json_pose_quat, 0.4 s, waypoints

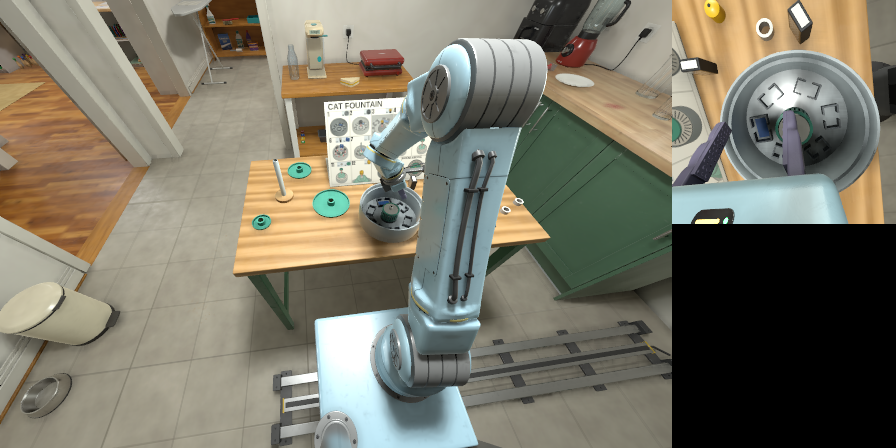R 494 -101 974, -1 -49 -87, -100 2 0, 64. Base. Camera 14 175 1491, 60 -7 -80, -12 -99 0
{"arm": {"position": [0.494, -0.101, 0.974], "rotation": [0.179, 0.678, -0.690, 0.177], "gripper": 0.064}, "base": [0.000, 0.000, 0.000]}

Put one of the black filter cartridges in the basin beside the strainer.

{"arm": {"position": [0.605, -0.193, 0.961], "rotation": [0.168, 0.653, -0.724, 0.149], "gripper": 0.048}}
